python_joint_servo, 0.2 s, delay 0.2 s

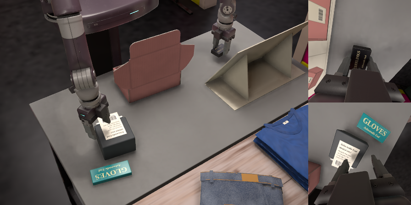R joints 13 37 40 76 11 26 -49, 476 -263 125, 5 7 -100, 45 -89 -4, 70. L joints 48 43 41 89 0 8 -127, 286 438 51, -1 -1 -100, -98 -19 1, 49. Torso joints 798. Base. Camera 1246 -516 1029, -60 37 -71, 53 85 -1
right.servo_j([0.221, 0.640, 0.697, 1.326, 0.186, 0.448, -0.856])
right.gripper.move(0.070)
left.servo_j([0.835, 0.753, 0.709, 1.557, -0.005, 0.133, -2.213])
left.gripper.move(0.049)
torso.move(0.798)
base.move(0.000, 0.000, 0.000)

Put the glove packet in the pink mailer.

right.servo_j([0.271, 0.987, 0.495, 0.900, 0.287, 0.751, -1.490])
left.servo_j([0.835, 0.752, 0.709, 1.558, -0.006, 0.133, -2.213])
left.gripper.move(0.047)
